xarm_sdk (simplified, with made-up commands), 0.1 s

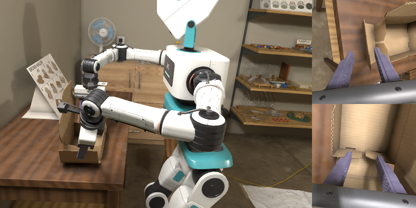R 469 -74 80, 1 0 -100, 100 -4 1, 56. L 466 263 129, 20 -52 -83, -4 -85 52, 47. Base. Camera 372 1118 604, -16 -93 -33, -99 14 9
right.set_servo_cartesian([469.0, -74.3, 79.6, 179.4, -0.1, 87.5])
right.set_gripper_position(370)
left.set_servo_cartesian([465.6, 263.1, 129.0, 147.7, -11.2, 4.3])
left.set_gripper_position(311)
base.move(0.0, 0.0, 0.0)

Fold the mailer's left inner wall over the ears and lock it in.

right.set_servo_cartesian([467.4, -75.8, 68.1, 179.8, 0.1, 87.3])
right.set_gripper_position(377)
left.set_servo_cartesian([466.9, 280.0, 102.3, 141.7, -10.9, 5.9])
left.set_gripper_position(411)
